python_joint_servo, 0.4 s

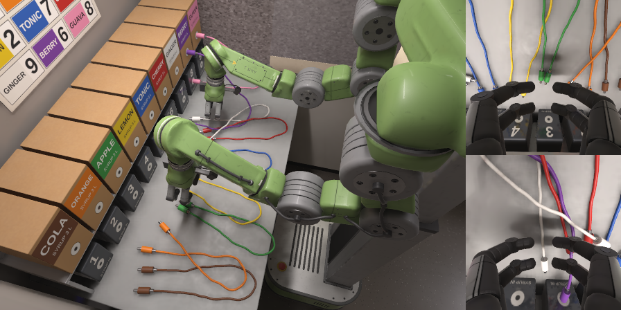R joints 2 -12 62 58 137 130 32, 525 -192 906, 10 7 -99, -18 98 5, 24, tips 18 -20 130, 18 20 130, -18 20 130, -18 -20 130. L joints -3 -25 82 63 116 153 28, 480 180 998, 10 0 -99, 0 100 0, 24, tips 18 20 131, 18 -20 131, -18 -20 131, -18 20 131. Torso joints 750. Base. Camera 221 503 1721, 19 -53 -83, -96 -27 -4
right.servo_j([0.028, -0.204, 1.085, 1.019, 2.396, 2.266, 0.564])
right.gripper.move(0.024)
right.move_thumb(0.018, -0.020, 0.130)
right.move_index(0.018, 0.020, 0.130)
right.move_middle(-0.018, 0.020, 0.130)
right.move_ring(-0.018, -0.020, 0.130)
left.servo_j([-0.044, -0.430, 1.436, 1.101, 2.019, 2.670, 0.489])
left.gripper.move(0.024)
left.move_thumb(0.018, 0.020, 0.131)
left.move_index(0.018, -0.020, 0.131)
left.move_middle(-0.018, -0.020, 0.131)
left.move_ring(-0.018, 0.020, 0.131)
torso.move(0.750)
base.move(0.000, 0.000, 0.000)

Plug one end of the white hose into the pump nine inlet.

right.servo_j([0.022, -0.193, 1.058, 1.023, 2.419, 2.234, 0.580])
right.gripper.move(0.025)
left.move_thumb(0.018, 0.021, 0.131)
left.move_index(0.018, -0.019, 0.130)
left.move_middle(-0.018, -0.019, 0.130)
left.move_ring(-0.018, 0.020, 0.130)
base.move(0.000, 0.000, 0.001)
